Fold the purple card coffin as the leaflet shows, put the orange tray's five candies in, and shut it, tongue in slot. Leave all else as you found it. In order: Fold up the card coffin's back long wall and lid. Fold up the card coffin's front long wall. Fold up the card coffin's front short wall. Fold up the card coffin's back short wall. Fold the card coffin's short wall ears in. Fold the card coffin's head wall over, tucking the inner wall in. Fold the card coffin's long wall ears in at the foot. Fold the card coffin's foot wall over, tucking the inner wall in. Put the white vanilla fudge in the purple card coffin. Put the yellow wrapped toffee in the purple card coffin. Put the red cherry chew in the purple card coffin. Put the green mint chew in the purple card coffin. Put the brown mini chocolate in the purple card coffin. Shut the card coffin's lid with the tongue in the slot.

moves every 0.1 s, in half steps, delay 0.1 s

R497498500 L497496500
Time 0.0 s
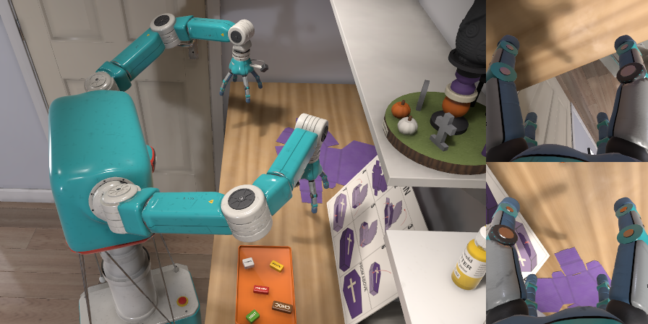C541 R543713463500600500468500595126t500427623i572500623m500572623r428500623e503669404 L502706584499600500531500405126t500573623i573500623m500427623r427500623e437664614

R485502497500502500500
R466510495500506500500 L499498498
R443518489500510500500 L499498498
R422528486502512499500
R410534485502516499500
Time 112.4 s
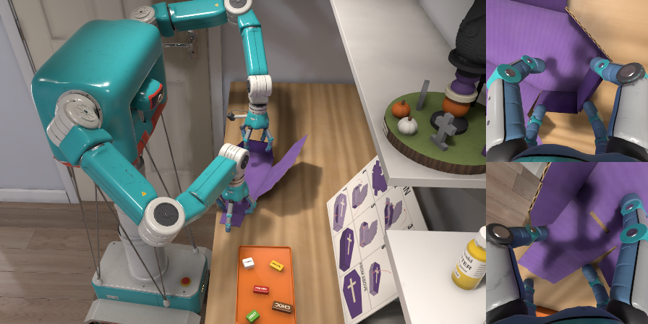C541 R496747477501600502597499475061t500463617i578500621m500537618r420500620e454691417 L512732538495600492426502567078t500543623i541500623m500451623r459500623e501640603

L492520473511540491500t500485498i480500496m500517498r520500496
L495538485505522496500t500499500i502500501m500503500r497500501
L499550496502508499500i509500502m500500501r491500502
L500548500i512500502m500496501r488500502
L502536499
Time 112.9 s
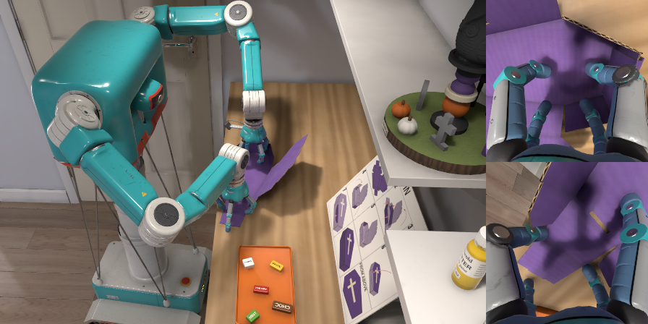C541 R496747477501600502597500475061t500463617i578500621m500537618r420500620e454691417 L510740532500600500451500587065t500539623i536500623m500460623r464500623e501646591

L500526500
L500518500
L500514500
L500516500m500499500
hold
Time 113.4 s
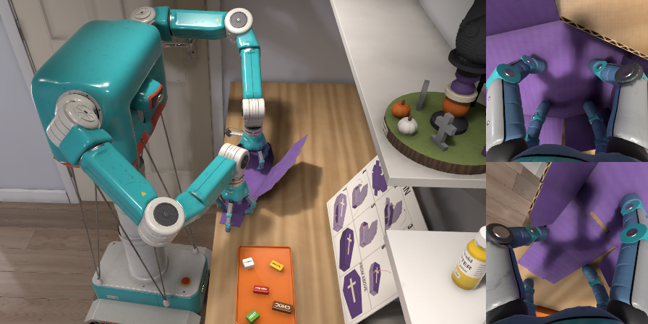C541 R496747477501600502597499475061t500463617i578500621m500538618r420500620e454691417 L510745532500600500451500587069t500541623i541500623m500459623r459500623e501650590

Li501500501r499500500
hold
Lt500501500
Rt500511496m500483494
Rt500504499i499500500m500494499r501500500
Rt500499501i500500501m500501501r500500501 Li501500502
Rt500498503i500500501m500502503r500500501 Lt500501501i502500502r499500501
Rt500496504i499500500m500504504r501500500 Lm500498500
Rt500494505i497500501m500505505r504500502
Rt500490505i508500495m500509505r495500497 Lm500499500
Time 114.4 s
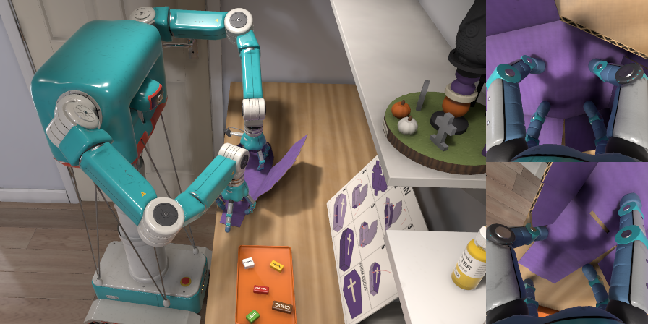C541 R496746477501600502597499475061t500464619i578500622m500538619r419500620e454691417 L510745532500600500451500587069t500541623i541500623m500458623r459500623e501650591

Rt500488504i510500494m500511504r488500492 Lr498500501
Rt500486503i516500489m500513503r483500488 Lm500501500
Rt500484503m500513502r490500493
Rt500483503i509500493m500514502 Li503500502
Rt500482502i505500496m500515501r497500497
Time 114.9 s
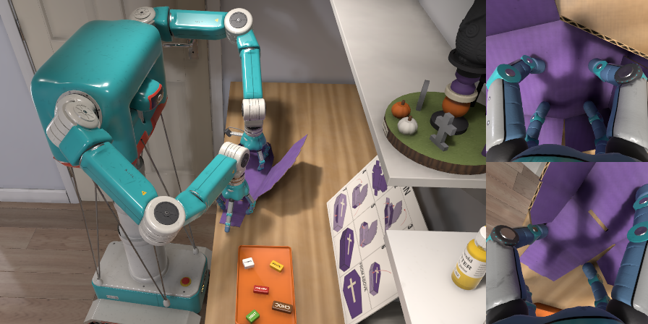C541 R496746477501600501597499475064t500462622i591500613m500539623r409500613e455691417 L510745532500600500451500587070t500541623i541500623m500458623r459500623e501650590

Rt500481502m500514501r497500497
Rt500481501m500513501r496500496 Lt500502500
Rt500480501
Rt500482500m500508500
Rt500502500i499500501m500488499r501500501 Li504500502r498500500
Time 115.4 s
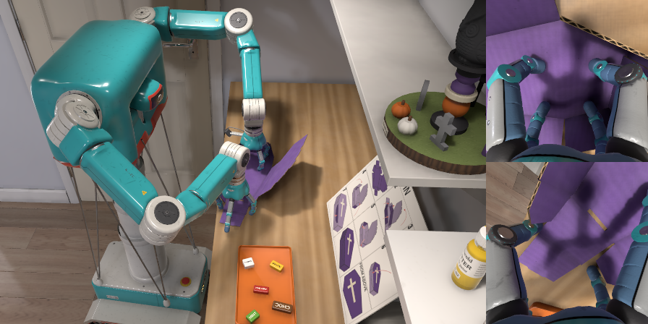C541 R496745477501600501597499475083t500452624i596500609m500549624r405500609e455691417 L510745532500600500451500587070t500542623i541500623m500458623r459500623e501650590

Rt500523497i495500504m500467493r503500503
Rt500537491m500452482r505500504
R496514498t500538490i495500504m500455482r505500504 Li505500502
R500502497t500497501i504500497m500516502r497500498
R500486500t500495501m500519502 Lt500499500
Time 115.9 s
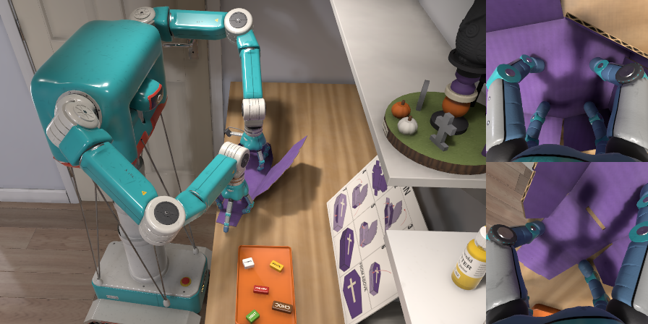C541 R495746477500600501597501474059t500458622i591500613m500531621r408500612e455691418 L510745531499600499451500587071t500543623i543500623m500458623r458500623e501650591

R501468502499502498500t500494501m500521502 Lt500496500i495500500m500505500r504500500
R502452509m500510501 Lt500492499i488500499m500512499r511500499
R503444516t500499500m500501500 Lt500487498i481500497m500517497r518500497
R504448520t500501500m500497500 Lt500489498i483500497m500512497r515500497
R506456522m500497500 L502516506t500495499i488500499m500502499r505500499
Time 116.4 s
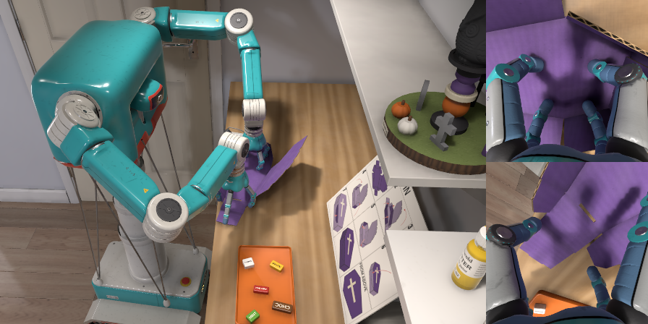C541 R496737479500600500596500474082t500453623i596500609m500549623r404500609e457688418 L510746531499600500451500587057t500538623i542500622m500468622r465500622e501650590

R505474515 Lt500499500i499500500m500494501r496500501
Lt500501501i505500502m500492502r492500502
Lt500502501i506500502m500492502r492500502
Lt500503501i507500502m500491502r492500502
Li508500502
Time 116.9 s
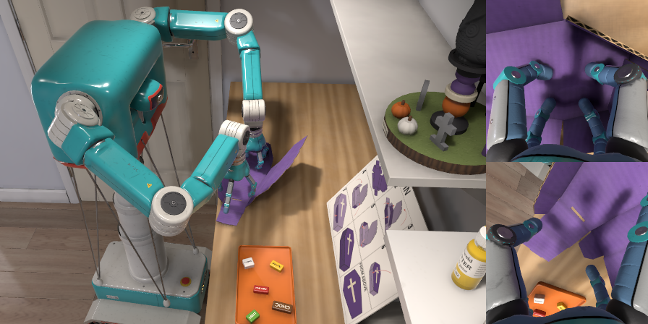C541 R496731482500600500596500474078t500454623i596500609m500546623r404500609e460685420 L510746532499600501451499587053t500536622i531500621m500470621r468500621e501651590

R502498499 Lm500492502r493500502
Rt500499501i499500501m500501501r501500501 Lt500503502
Rt500492502i494500505m500507502r506500505 Lr494500501
Rt500483502i485500510m500517502r515500510 Lt500502501
Rt500480500i480500512m500523499r520500512
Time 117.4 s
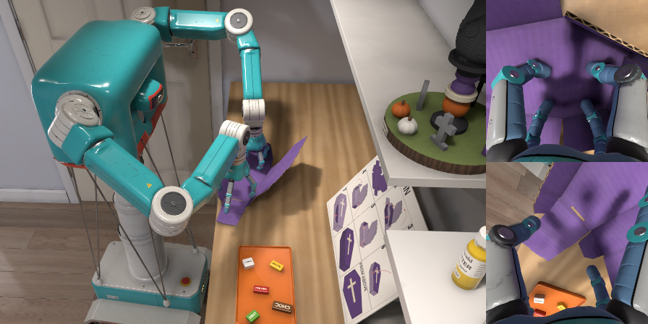C541 R496731482500600500596500474083t500452624i595500610m500548624r405500610e460685420 L510746532500600500451500587059t500538622i534500622m500465622r465500622e501650590

Rt500483499i482500510m500519498r518500510
Rt500489498
Rm500505499
Rt500497499i498500501r502500501
hold
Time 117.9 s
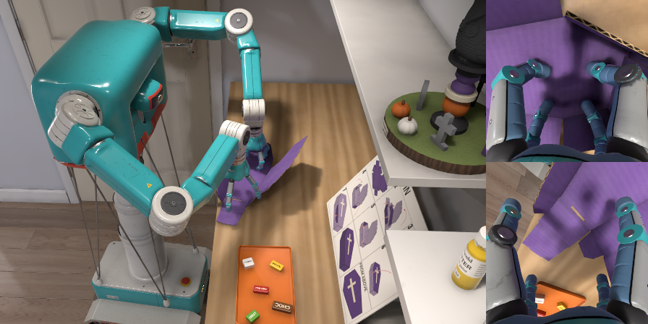C541 R496731482500600500596500474126t500428624i573500623m500572623r427500623e460685420 L510746532500600500451500587059t500538622i534500622m500465622r463500622e501650590

Rt500489494m500510495 Lt500502501i506500501
Lm500495501
hold
Lt500503501r496500501
hold
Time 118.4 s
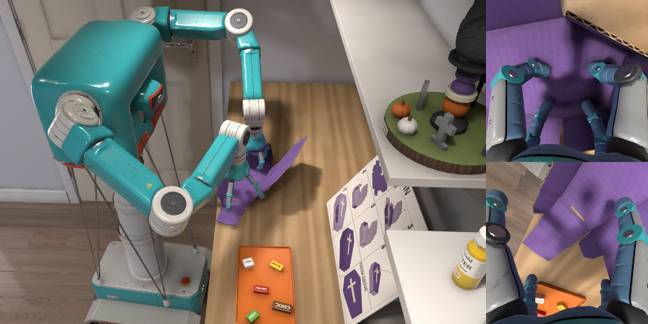C541 R496731482500600500596500474126t500417618i573500623m500582619r427500623e460685420 L510746532500600500451500587059t500538622i535500622m500465622r463500622e501650590

Rm500501499 Lm500494501
hold
Li506500502
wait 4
R503500500
hold
hold
Rm500501500
